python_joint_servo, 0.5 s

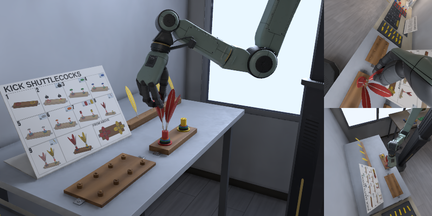R joints -62 10 109 13 -103 -44, 253 417 1027, 15 -27 -95, -33 89 -30, 0, tips 19 47 149, 31 63 150, 8 67 150, -13 49 75. Torso joints 832. Base. Camera -632 945 1344, 81 -49 -31, -52 -85 1
arm.servo_j([-1.090, 0.171, 1.904, 0.224, -1.806, -0.775])
arm.gripper.move(0.000)
arm.move_thumb(0.019, 0.047, 0.149)
arm.move_index(0.031, 0.063, 0.150)
arm.move_middle(0.008, 0.067, 0.150)
arm.move_ring(-0.013, 0.049, 0.075)
torso.move(0.832)
base.move(0.000, 0.000, 0.000)

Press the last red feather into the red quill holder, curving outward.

arm.servo_j([-1.090, 0.169, 1.905, 0.230, -1.812, -0.769])
arm.move_thumb(0.020, 0.049, 0.148)
arm.move_index(0.031, 0.061, 0.150)
arm.move_middle(0.008, 0.066, 0.149)
